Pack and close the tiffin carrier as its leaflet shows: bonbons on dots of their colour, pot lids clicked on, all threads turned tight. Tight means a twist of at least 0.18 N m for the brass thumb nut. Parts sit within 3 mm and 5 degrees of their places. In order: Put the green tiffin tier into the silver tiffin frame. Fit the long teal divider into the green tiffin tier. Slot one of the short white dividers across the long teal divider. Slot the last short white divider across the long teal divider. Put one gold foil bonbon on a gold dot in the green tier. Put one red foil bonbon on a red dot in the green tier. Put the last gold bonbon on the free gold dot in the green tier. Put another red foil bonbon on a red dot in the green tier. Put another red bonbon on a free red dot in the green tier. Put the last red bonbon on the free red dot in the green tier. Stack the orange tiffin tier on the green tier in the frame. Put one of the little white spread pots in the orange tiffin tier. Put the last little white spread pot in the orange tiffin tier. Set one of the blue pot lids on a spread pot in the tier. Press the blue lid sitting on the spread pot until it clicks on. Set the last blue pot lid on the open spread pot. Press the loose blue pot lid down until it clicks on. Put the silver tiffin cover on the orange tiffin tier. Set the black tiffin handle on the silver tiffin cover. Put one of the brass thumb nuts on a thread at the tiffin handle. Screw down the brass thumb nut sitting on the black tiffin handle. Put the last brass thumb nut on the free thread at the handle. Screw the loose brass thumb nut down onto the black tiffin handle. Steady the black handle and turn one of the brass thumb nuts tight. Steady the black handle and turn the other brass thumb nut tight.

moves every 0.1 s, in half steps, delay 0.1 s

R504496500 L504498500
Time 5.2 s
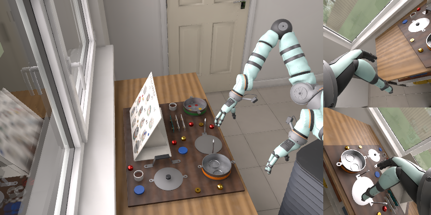C538 R563737524500600500413500451080t513490603i518589604m503590605e626644569 L592717436500600500587500549081t513510603i518411604m503410605e641662379

B500497499
B499490497
L500496502 B498481494
B496471492
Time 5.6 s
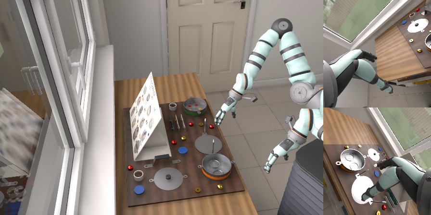C538 R562736528500600501412500452080t513490603i518589604m503590605e625643574 L591717439500600501588500548081t513510603i518411604m503410605e639662383

B495461489
R499502510 B495453487
B494447485
B493442483
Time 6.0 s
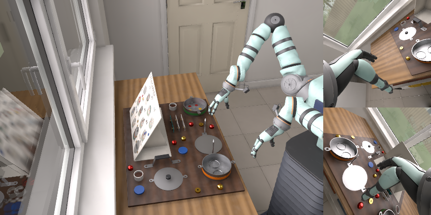C538 R556737552500600500411500455080t513490603i518589604m503590605e621643594 L582717463500600500589500545081t513510603i518411604m503410605e628661404

B492437481
B492435481
B492434481
B492434481
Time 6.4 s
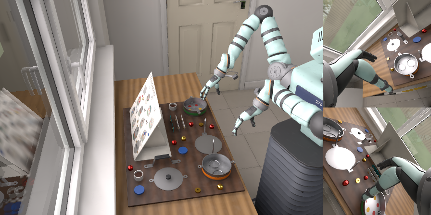C538 R551737581500600500408500460080t513490603i518589604m503590605e619643617 L572717491500600500592500540081t513510603i518411604m503410605e617661426

B492435481
B492438482
B493444483
B494450485
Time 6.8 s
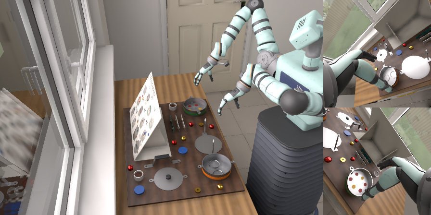C538 R547737619500600500406500466080t513490603i518589604m503590605e616643653 L562717528500600500594500534081t513510603i518411604m503410605e601662463

B495457488
B496465490
B497475492
B498484495
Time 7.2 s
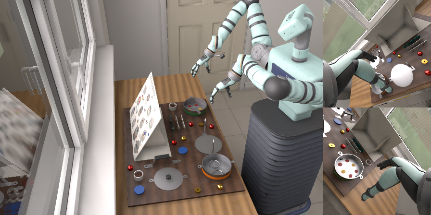C538 R546737637500600500405500469080t513490603i518589604m503590605e616643668 L558717545500600500595500531081t513510603i518411604m503410605e596662477

B499493498
B500494499
B501487497
B502477494
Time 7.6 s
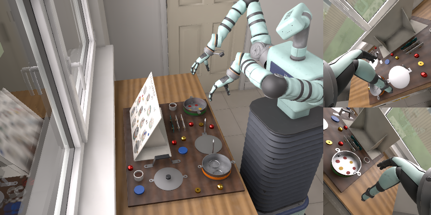C538 R546736640500600500405500469080t513490603i518589604m503590605e616643673 L557717548500600500595500531081t513510603i518411604m503410605e594662483

B503468490
B503459488
B504451486
B504444484
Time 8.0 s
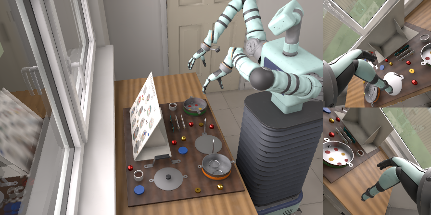C538 R542737659500600500404500472080t513490603i518589604m503590605e614644686 L550717567500600500596500528081t513510603i518411604m503410605e587662498

B504440483
B505437482
B505435481
B504434481
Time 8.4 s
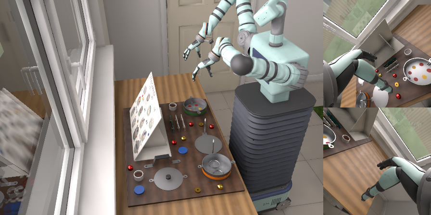C538 R537737690500600500403500478080t513490603i518589604m503590605e611643713 L541717598500600500597500522081t513510603i518411604m503410605e574662525

B504435481
B505438482
B504442483
B504447485
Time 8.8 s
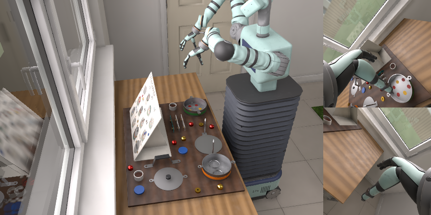C538 R534737727500600500401500484080t513490603i518589604m503590605e609643748 L532717635500600500599500516081t513510603i518411604m503410605e559661564

B504453487
B503461489
B502470491
B502480494
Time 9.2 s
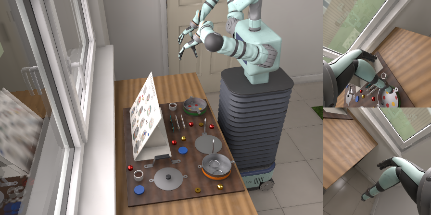C538 R533737746500600499401500487080t513490603i518589604m503590605e608643763 L528717654500600499599500513081t513510603i518411604m503410605e553662580

B501489497
hold
hold
hold
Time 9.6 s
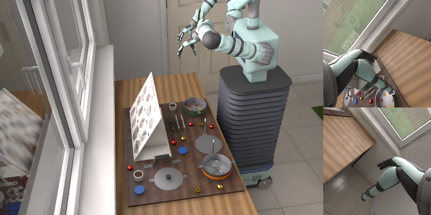C538 R533737751500600500401500488080t513490603i518589604m503590605e609643769 L527717658500600500599500512081t513510603i518411604m503410605e551662586

hold
hold
hold
hold
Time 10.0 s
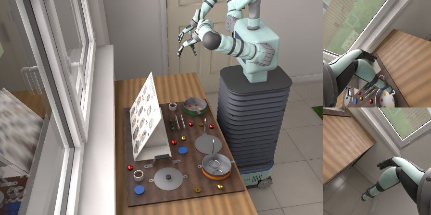C538 R533737751500600500401500488080t513490603i518589604m503590605e608643769 L527717658500600500599500512081t513510603i518411604m503410605e551662587

hold
hold
hold
R502492500 L504492500e508478505
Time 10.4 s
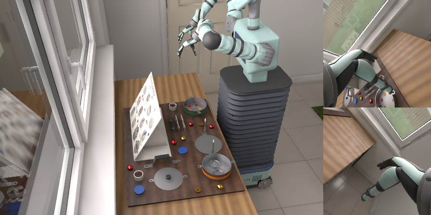C538 R533737750500600500401500488080t513490603i518589604m503590605e608643769 L527717658500600500599500512081t513510603i518411604m503410605e551662587

R504476500e498478498 L504476500e527432512
R506458500500500502500e498462500 L504458500500500502500e539402517
R506450500e496456504 L506450498e540402519
R504454498e495462508 L506454496e533416518
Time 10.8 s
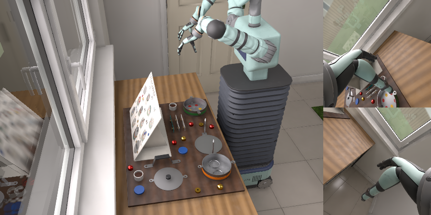C538 R533729751499600500401499488080t513490603i518589604m503590605e609635768 L527710658499600500599501512081t513510603i518411604m503410605e559643590

R500468498e493474513 L500468496e525434518
R498486498500500498500e491488509 L496486498500500498500e517458517
Re494498502 Le509482511
hold
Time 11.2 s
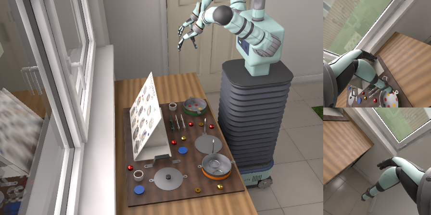C538 R533726751500600500401500488080t513490603i518589604m503590605e608632770 L527706658500600500599500512081t513510603i518411604m503410605e562634592

hold
hold
L485482491502492496500
L463470485501484492500
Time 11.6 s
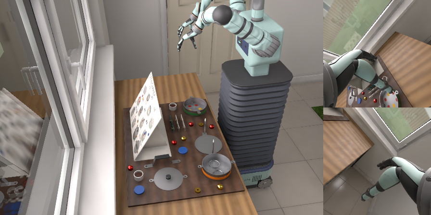C538 R533726750500600500401500488080t513490603i518589604m503590605e608632769 L525705658502600500599498515081t513510603i518411604m503410605e563633592

L442462476503476490500
L429458465505470486500
L424460453505468486500
L428464443505468486500
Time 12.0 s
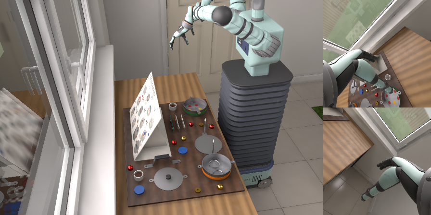C538 R533726751500600500401500488080t513490603i518589604m503590605e607632769 L513698652511599504594489532081t513510603i518411604m503410605e562634592

L433470435507466487500
L437476428507466487500
L442482424507468487500
L446488420509468489500
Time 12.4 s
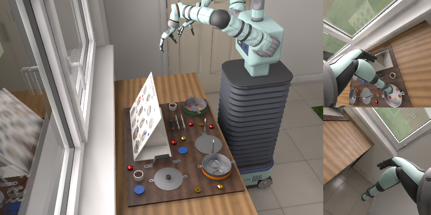C538 R533726750500600500401500488080t513490603i518589604m503590605e608632769 L496692636521597514579475556081t513510603i518411604m503410605e559639590

L451494413511468489500
L457498411511468489500
L465502408509468491500
L471504406511468491500
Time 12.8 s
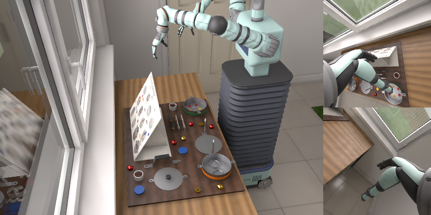C538 R533726750500600500401500488080t513490603i518589604m503590605e608632769 L487692620524593526563464569081t513510603i518411604m503410605e557643588

L477506403513466491500e486542479
L485510403512466493500e486544473
L491514402512468493500e490548469
Re498500500 L499516400514468493500e494542466
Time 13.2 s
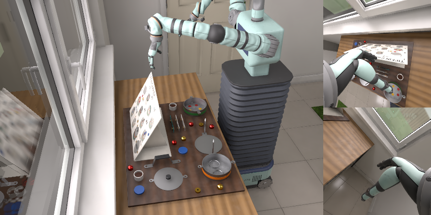C538 R533726750500600500401500488080t513490603i518589604m503590605e608632769 L481694600522589541542454578081t513510603i518411604m503410605e554651582

L507516401516468495500e503532460
L515520403516468497500e506530447
L525516404514466497500
L533518409514468497500
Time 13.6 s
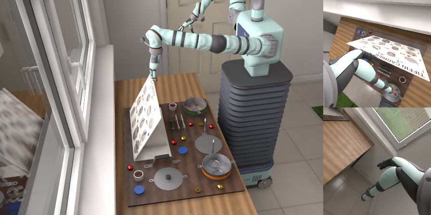C538 R533726750500600500401500488080t513490603i518589604m503590605e608632769 L482698579513582556519443580081t513510603i518411604m503410605e555659572

L535514427514474499500
L532510447510480499500
L520504472
hold
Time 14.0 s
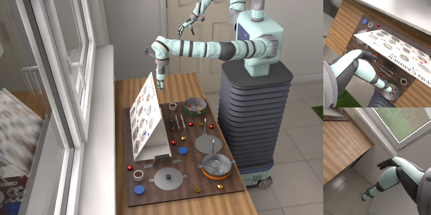C538 R533725750500600500401500488080t513490603i518589604m503590605e608632769 L488701565503577564504436577081t513510603i518411604m503410605e562661558

L502498502500500500500
hold
L504496502t500498501i500502501m500503500
L507490512496508500500t500492501i500508501m500508500
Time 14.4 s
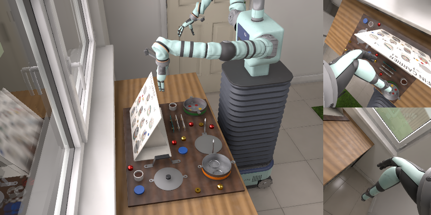C538 R533726750500600500401500488080t513490603i518589604m503590605e608632769 L488701565503577564504436577081t513510603i518411604m503411605e562661556

L512490525492516501500t500489501i500511501m500512500
L517510545488522501500t500487500i500512500m500512500
L523536561484528503500t500488500i500511500m500512500
L523550566484534503500t500488500i500511500m500512500
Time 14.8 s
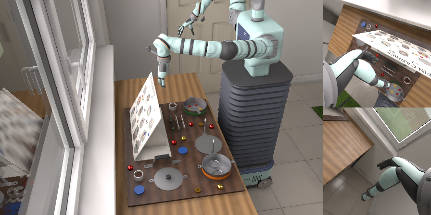C538 R533726750500600500401500488080t513490603i518589604m503590605e608632769 L490703572511581557515442580062t513498604i518424605m503423605e564660555

L523554564484534505500t500486500i500512500m500512500
L523558564484534505500t500487500i500511500m500512500
L523558564484534507500t500489500i500511500m500511500
L523558562485532509500t501488498i500508499m500504499
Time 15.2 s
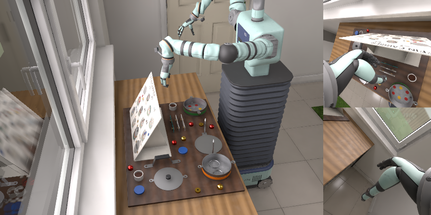C538 R533726750500600500401500488080t513490603i518589604m503590605e608632769 L495716586520588542538453580033t513483605i518437606m504438605e564663554

L525558562487532509500t500501500i500502500m500502500
L525556562487534509500t500500499i500502500m500501500
L525558562487534511500t501483494i499513496m500508498
L525556564489532511500t500500501i500501500m500502500
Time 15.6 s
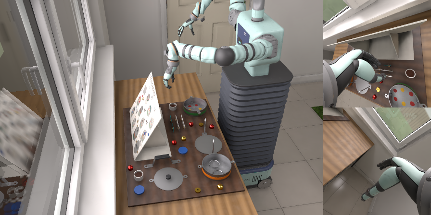C538 R533726750500600500401500488080t513490603i518589604m503590605e608632769 L501732601522595524563467570020t513476603i517445605m504443605e561669556

L525556564489532513500t501491498i500507498m500504499
L525554564489534513500t499508503i501494502m500498501
L527554564491534513500
L527552566491532515500
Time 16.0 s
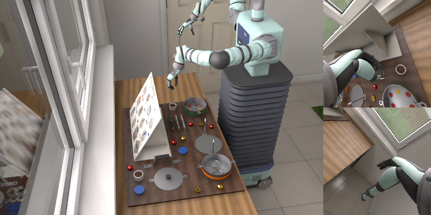C538 R533726750500600500401500488080t513490603i518589604m503590605e608632769 L505743614518598512580478556014t513473603i518447604m504445605e557674560

L529550568491532517500
L529546570493534517500i500499500
L529540570495534516500t500501500
L529530566495530514500
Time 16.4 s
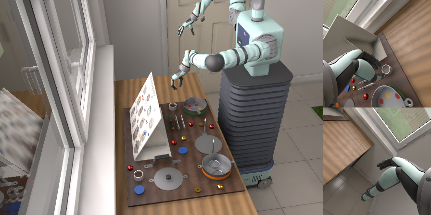C538 R533726751500600500401500488080t513490603i518589604m503590605e608632769 L511754629508600503593491535021t512477605i518444605m504444605e553682568

L526520556497524514500
L520512521499516508500
L515510481500508504500
L514522441
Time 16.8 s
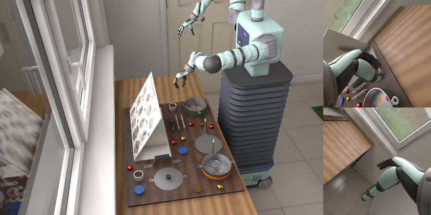C538 R533726751500600500401500488080t513490603i518589604m503590605e608632769 L515759637500600500598500520022t512478605i518444605m504444605e552687574

L514536413e531512432
L515542403e537512429
L515542405e541514433
L512532421e538508443
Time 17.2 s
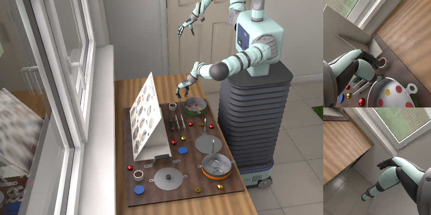C538 R533726750500600500401500488080t513490603i518589604m503590605e608632769 L518767619500600500598500519022t512478605i518444605m504444605e558690560

L510516439e529500460
L508506467
L503500490
hold
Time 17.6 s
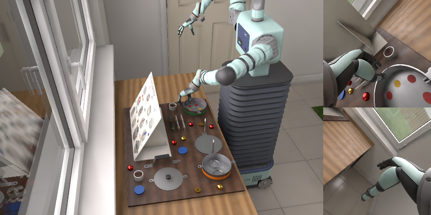C538 R533726750500600500401500488080t513490603i518589604m503590605e608632769 L519771608500600500598500519022t512478605i518444605m504444605e564691551

hold
L502496500
hold
L504494500
L504494500
hold
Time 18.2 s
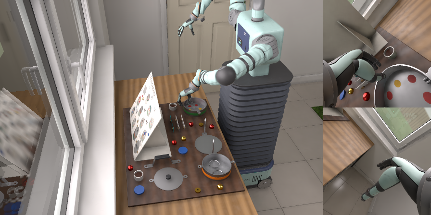C538 R533726750500600500401500488080t513490603i518589604m503590605e608632769 L519771608500600500598500519022t512478605i518444605m504444605e564691551

L502496498
hold
hold
L500512500
L498526502
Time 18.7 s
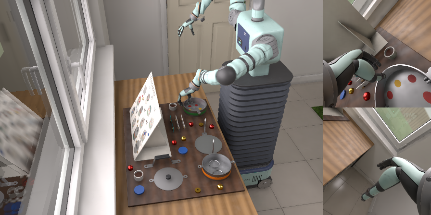C538 R533726750500600500401500488080t513490603i518589604m503590605e608632769 L519771608500600500598500519022t512478605i518444605m504444605e564690551

L498530502
L500530500
L502528500500502500500
L502526498
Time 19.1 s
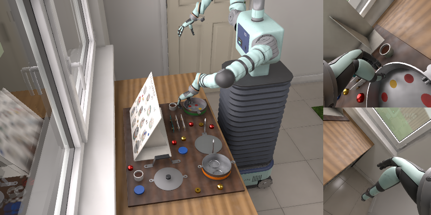C538 R533726750500600500401500488080t513490603i518589604m503590605e608632769 L519778609500600500598500519022t512478605i518444605m504444605e564695552

L502514498
hold
hold
Lt500494500i500505500m500504500
hold
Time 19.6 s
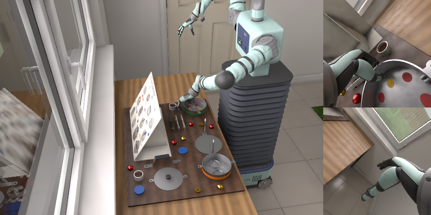C538 R533726750500600500401500488080t513490603i518589604m503590605e608632769 L519781609500600500598500519021t512478605i518444605m504444605e564698553

Li500505500m500505500
Lt500495500i500505500m500505500
Lt500495500i500505500m500505500
Lt500495500i500505500m500505500
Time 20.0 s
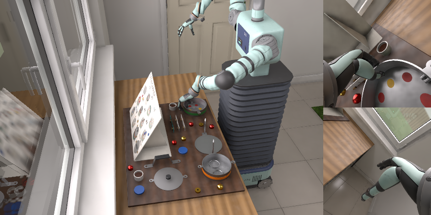C538 R533726750500600500401500488080t513490603i518589604m503590605e608632769 L519781609500600500598500519009t513471605i518450605m504450605e564698553

Lt500495500i500506500m500505500
Lt500495500i500506500m500505500
L502488498502500494500t500495500m500505500
L500472498503500484500t502486494i499509496m500503498
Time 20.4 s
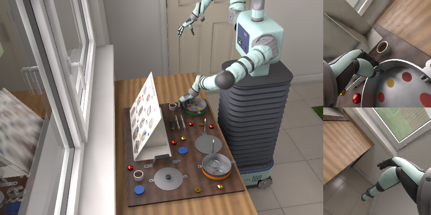C538 R533726750500600500401500488080t513490603i518589604m503590605e608632769 L519781609501600500598499519000t513466605i518455606m504455605e564698553

L498454494505500480500t505468480i498521487m501509493e492448497
L499444484505500482500t509456463i497530477m501514489e499440488
L504434468503500486500t509456462i497531476m501515490
L508424447502502494500t509457464i497530478
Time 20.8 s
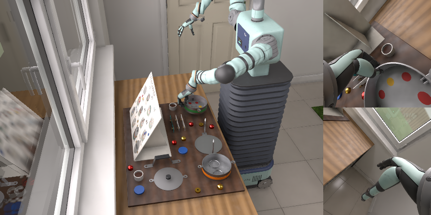C538 R533726750500600500401500488080t513490603i518589604m503590605e607632769 L519771607514599503597486518000t513464604i518457605m504456604e563688552

L513420433
L514422423500502498500
L514430417500502498500
L514436413500502500500
